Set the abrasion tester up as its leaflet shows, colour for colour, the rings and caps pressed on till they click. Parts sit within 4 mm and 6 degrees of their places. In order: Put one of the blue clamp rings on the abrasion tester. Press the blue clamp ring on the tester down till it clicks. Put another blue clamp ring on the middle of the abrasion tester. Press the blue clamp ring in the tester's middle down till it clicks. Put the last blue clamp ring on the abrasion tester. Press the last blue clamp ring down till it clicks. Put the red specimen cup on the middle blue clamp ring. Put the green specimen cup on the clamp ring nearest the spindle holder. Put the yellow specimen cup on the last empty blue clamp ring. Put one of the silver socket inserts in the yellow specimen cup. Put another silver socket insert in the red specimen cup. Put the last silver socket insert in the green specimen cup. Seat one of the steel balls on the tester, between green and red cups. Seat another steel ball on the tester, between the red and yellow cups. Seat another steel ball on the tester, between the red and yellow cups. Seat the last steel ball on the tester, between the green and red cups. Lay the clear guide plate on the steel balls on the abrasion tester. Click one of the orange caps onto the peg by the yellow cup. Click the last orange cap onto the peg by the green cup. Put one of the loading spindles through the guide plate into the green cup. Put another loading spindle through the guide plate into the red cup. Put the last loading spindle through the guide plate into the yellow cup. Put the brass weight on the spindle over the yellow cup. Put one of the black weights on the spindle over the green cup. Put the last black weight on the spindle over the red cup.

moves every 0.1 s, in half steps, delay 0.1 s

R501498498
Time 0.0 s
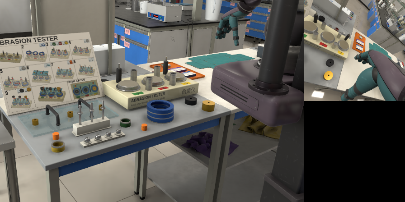C523 R578573574500600500459500591096t515488623i521606624m504606625r487607622l472604602e579459490

B504498504
B516495513
R502500501 B532490525
B545486536
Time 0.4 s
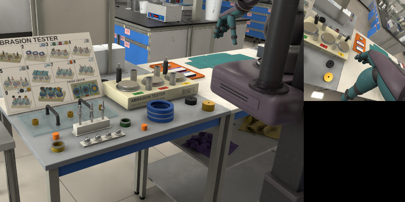C523 R573572579500600501456499590096t515488623i521606624m504606625r487607622l472604602e577458496

B552483542
B554483543
B549485540
B539488532
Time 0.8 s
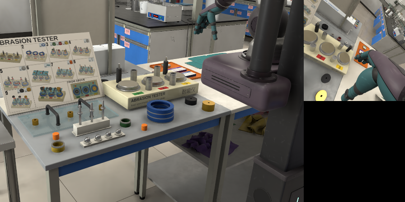C523 R555573599500600500445500584096t515488623i521606624m504606625r487607622l472604602e570458516

B525492521
hold
hold
hold
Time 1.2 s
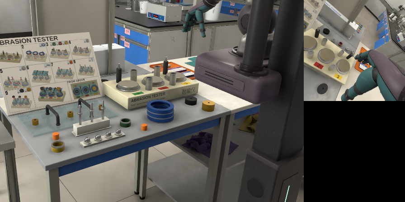C523 R549573603500600500442500581096t515488623i521606624m504606625r487607622l472604602e567458521

R500500500
hold
hold
hold
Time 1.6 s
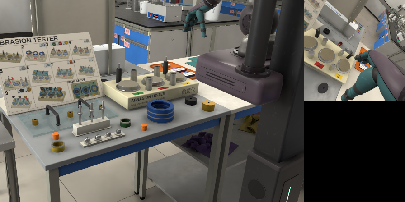C523 R549573603500600500442500581096t515488623i521606624m504606625r487607622l472604602e567459521

hold
hold
hold
Ri501500500r500487501l500497502
Ri502500500m501500500r500460494l502476507
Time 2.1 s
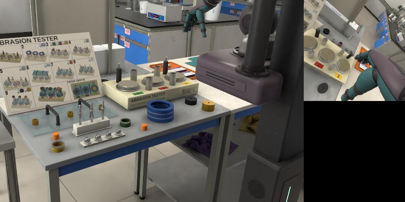C523 R549573603500600500442500581096t515488623i521606624m504606625r487607622l472604602e567459521

Ri502500500m502500500r502439468l506444494
Rm502500500r503450451l507440465
Rr502476457l504463454
Rr501495479l501491465
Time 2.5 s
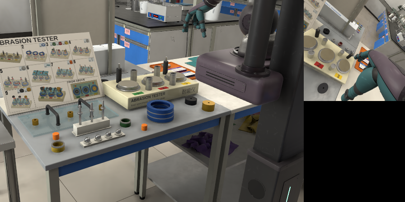C523 R549573603500600500442500581096t515488623i523606624m506606625r490541583l478540584e567459521

hold
Rt500502501i500497501m500498500r500501494l501501495
R495508487499490502500t500512501i500485501m500488500r500501495
R486522472500474504500t500511501
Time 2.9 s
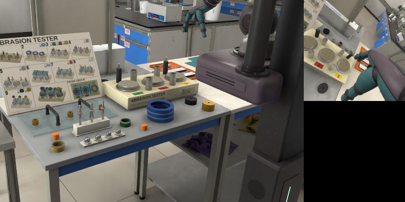C523 R549573603500600500442500581096t515489623i523604625m506605625r490540568l479539560e567459521

R477534457499460506500t500513501i501489500m500488500
R473540451501452509500t500512500i501490500m500488500
R469540450501450509500t500512500i500489500m500488500
R470542448501448509500t500511500i500489500m500488500
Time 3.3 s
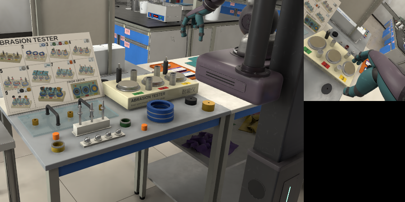C523 R546578598497600500427498568065t515506625i524585626m506588625r490540566l479539560e566460526

R468542447501448509500t500501500i500500499m500496500
R471542446501448509500t500512499i500495499m500494499r500500498l500500499
R469542445500448511500t500503500i500496500m500495500r500500499l499500500
R471542446500448511500t500504500r500500501l500500501
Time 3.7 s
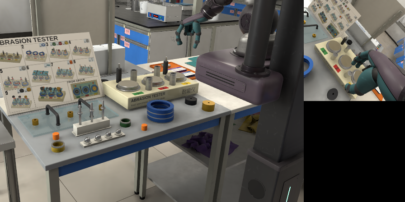C523 R540584590493600499411495546047t515516624i524578625m506579625r490540565l479539559e563463533

R468544447500448511500t500507499i500496500m500496499r500500501l501500500
R470546448501448509500t500501500i500499500m500499500l501500500
R470546448501448509500
R471548451501448509500i500501500
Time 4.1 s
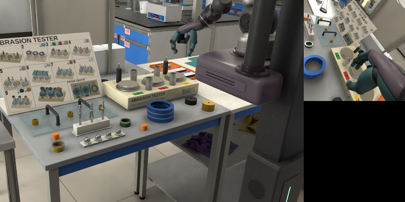C523 R535591582489599496402490519039t515520624i524574625m506575625r490540566l479539560e559467541

R473550451501450509500i500501500
R474552454501450509500
R475556457501448509500
R476558459501448509500
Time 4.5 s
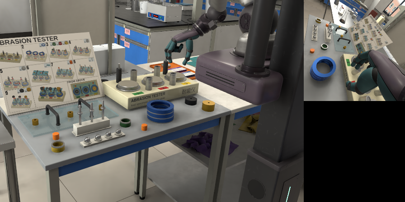C523 R530599574486599493401486492042t515518624i524575625m506575625r490540566l479539560e554474550

R480562461499448508500
R480564465499448508500
R483566469501448509500
R486568472500448511500
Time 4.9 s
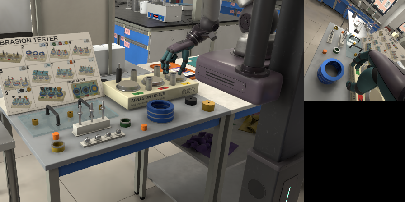C523 R527608569485598490407482469042t515518624i524575625m506575625r490540566l479539560e550480557

R488570477501448509500
R491572481501448509500
R495572487501450509500
R498568490499454508500
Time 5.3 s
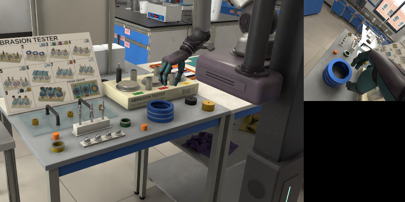C523 R525618565483598485420478444042t515518624i524575625m506575625r490540566l479539560e545491565

R500552496499464506500
R499532497
R501514498
hold
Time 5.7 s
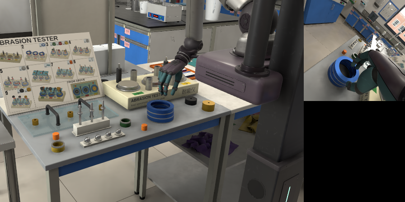C523 R524628564483597481435475428042t515518624i524575625m506575625r490540566l479539560e540502570

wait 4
R503498499
hold
hold
R503516499t500505500i500495500m500495500
R502532501
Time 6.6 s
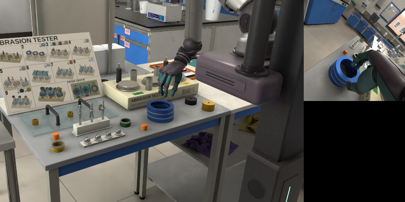C523 R524628564484597482436475428041t515518624i524575625m506575625r490540566l479539560e540502570

R502544501t500505500i500495500m500495500
R502546501t500504500i500495500m500495500
R503538499t500504500i500495500m500495500
R503528499t500504500i500495500m500495500
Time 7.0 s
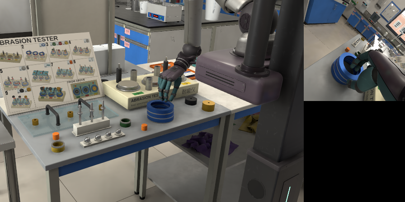C523 R524635564484597481436475428027t515525625i524567625m506567625r490540566l479539560e539508573

R503516499t500505500i500495500m500495500
Rt500505500i500495500m500495500
Rt500505500i500495500m500495500
Rt500505500i500495500m500495500
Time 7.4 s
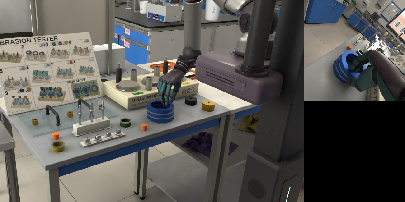C523 R524637564483597481436475428015t515531625i524561625m506561626r490540566l479539560e539510574

Rt500505500i500499500m501500500
Rt500501500i500499500m500499500
Rt500508497i499495498m500495497r500500499l500500499
Rt501515495i498491497m499491496r500500497l500500497
R501500498t502519493i498489496m499489495
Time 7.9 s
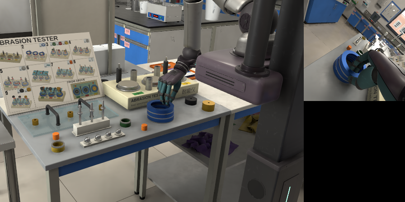C523 R524637564484597482436475428011t515533624i524560625m506560625r490540566l479539559e539510573

Rm499491496r500500497l501500497
R501496498t502519493m500491496r500500497l501501497
R501482498r500500497
R500464500500502500500r500500497l500500498
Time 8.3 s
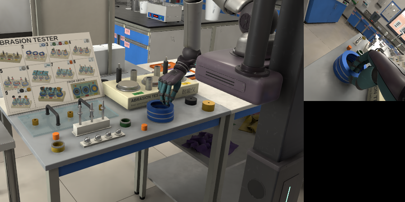C523 R524637564484597482436475428010t515534624i524559625m507559625r490540561l479540555e539510573

R495440507500508500500r500500497l500500498
R488420517500516500500
R472408536500522500500
R454408556499526502500r500501498l500501499
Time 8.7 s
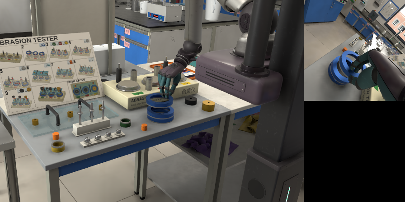C523 R523628566483597483432476431009t515534624i524559625m507559625r490540558l479540553e540504571

R437422575499528502500
R424438589499530502500
R418452595500532500500t503518493r499501499l500501499
R414462598500532500500
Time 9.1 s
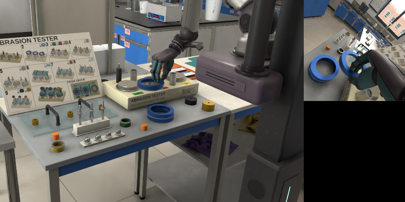C523 R511616579480597486421476443009t515534624i524559625m507559625r490541557l478541552e541495566

R413476600500530500500
R417492597499530502500r500502499
R429516585501526503500
R443538567501524503500
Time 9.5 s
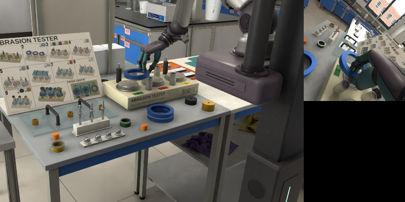C523 R498614595479597488413476456009t516534624i524559625m507559625r490543556l478542551e539499567

R464554543501520503500
R482556523502518501500
R493542510
hold
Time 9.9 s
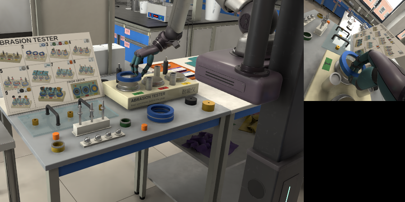C523 R493621600477597491410475464009t516534624i524559625m507559625r490543556l478542551e538505570

hold
hold
hold
R503504497499500506500
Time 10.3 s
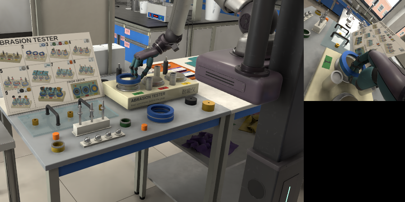C523 R493623601477597492409476466009t516534624i524559625m507559625r490543556l478542551e537507570

R505508498498500510500
R506512496498500510500
R505512498
R501512498
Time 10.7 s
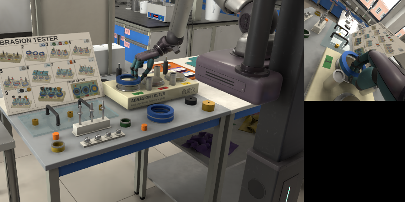C523 R493625600473596491410472466009t516534624i524559625m507559625r490543556l478542551e539509572

R501512498
R501514498
R503512499
R503510499
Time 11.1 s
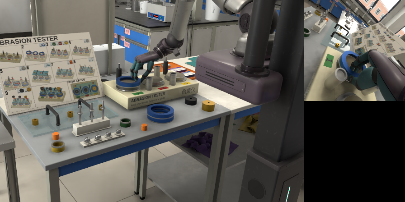C523 R493627600473596491410471466009t516534624i524559625m507559625r490543556l478542551e539511573

R503508499
hold
hold
hold
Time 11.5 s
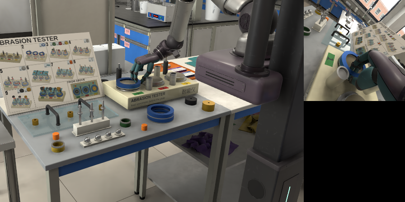C523 R493629600473596491410471466009t516534624i524559625m507559625r490543556l478542551e538512574

hold
Rt501509497i499495498m499495498
R501498498t500499500i500499500m500499500
R499494497502500496500t500498500i500502500m500502500
R497488497505500489500t500497500i500504500m500504500
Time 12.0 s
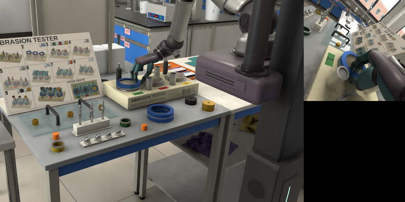C523 R493629600473596491410471466012t516532624i524560626m507559625r490543556l478542551e538512574

R489476495508500477500t500490500i500511500m500512500r500499502l500499501
R478468491512500468500t500478500i500522500m500523500r500497503l501497503
R461468485512500462500t500473500i500527500m500527500r500499505l501498505
R448476480514500462500r500499503l500499503
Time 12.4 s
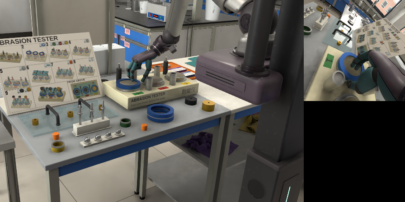C523 R492626600484599495408483465045t515517624i524577626m507577626r490541558l478539553e535507569

R443490480510500472500r500500506l500500502
R451502483507500483500r500499505l500500502
R468514488
R485522494r500500502l501500502
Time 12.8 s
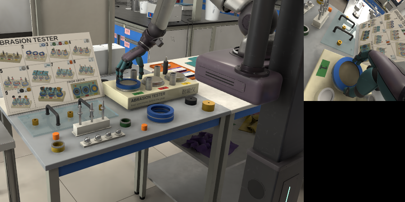C523 R484624597499600499406499465074t515502624i524591625m507591625r490540565l478539557e526504559

R495524496
R501524498l500500502
R503524499m499501501l500500502
R503530499m499502501
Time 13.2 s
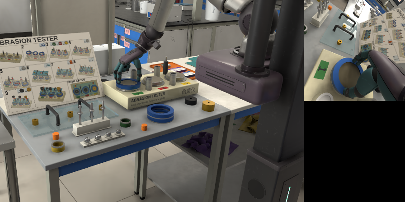C523 R482627596499600500407499465074t516501624i524591625m507590625r490540566l479539559e524506559

Rt499502501
Rm499503501
R504528500t499503501
Rt499504501m498505501
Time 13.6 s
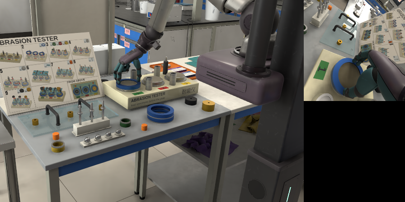C523 R482627596499600500407499464074t516500624i524590625m507589625r490540566l479539560e524507559

Ri499501500
Rt498504501m498506502
R504526500t499507500i500494500m499495501
R504516500t499512500i500488500m500488501
R506500501t500511500i500488500
R508482501t500513500i500487500m500488501
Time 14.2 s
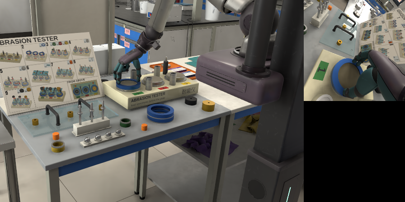C523 R481627596499600500407499464067t515503624i524583625m507587625r490540566l479539560e524506559

R513462499498498499500t500513500i500495500
R525436487498494504500t500510500i500497500m500494500e524448489
R544420469497490507500t500504500i500497500m500498499
R570436448495488511500t500510499i499492499m500494498r500500498l500500498
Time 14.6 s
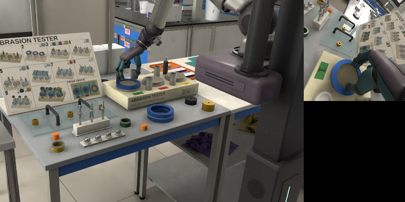C523 R484620595498600499407498462044t515516624i524576625m506576625r490540566l479539560e527500557

R593460431493486512500t500501500i500499500m500498500r500499500l501500500
R608488420492484514500t500509499i500497500m500496500r500500498l500500499
R615502415492482514500t500498501i500504501m500503501r500500501l500500501
R617510411490482513500
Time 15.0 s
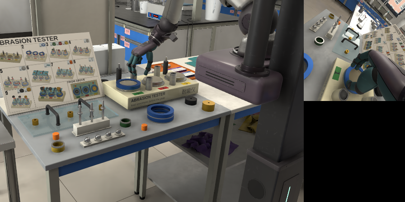C523 R499615584491600496411490455034t515523624i523572625m506572625r490540565l478539559e535492557

R617516411491482511500i500503500
R616526413491482511500t500498500
R610538417493484512500
R594556429493484512500
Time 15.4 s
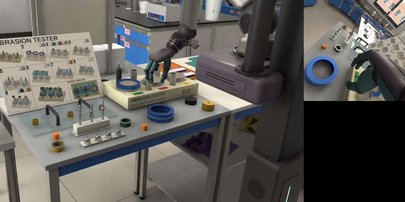C523 R514618572486599491416483448041t515519625i523575625m506575625r490540566l478539560e539490560

R572568444493486512500
R546572463493488510500
R528566480495490507500
R516548489
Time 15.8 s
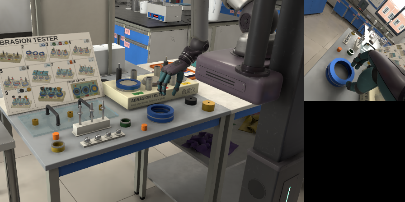C523 R524628563481597486421476443042t515518625i523575625m506575625r490540566l478539560e543498569

hold
hold
hold
hold
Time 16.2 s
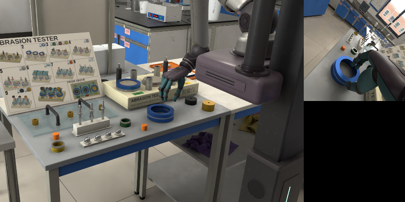C523 R526633562480597485422475442042t515518625i523575625m506575625r490540566l478539560e542505573

hold
R502516501t500506500i500495500m500495500
R502532501
R503544499499500502500t500506500i500495500m500495500
R503546499t500505500i500495500m500495500
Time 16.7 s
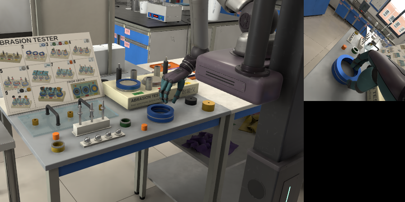C523 R526635563480597485422475442032t515523625i523571625m506571625r490540566l478539560e542506573

R503538499t500505500i500495500m500495500
R503528499t500505500i500495500m500495500
R503516499t500505500i500495500m500495500
R503508499t500505500i500495500m500495500
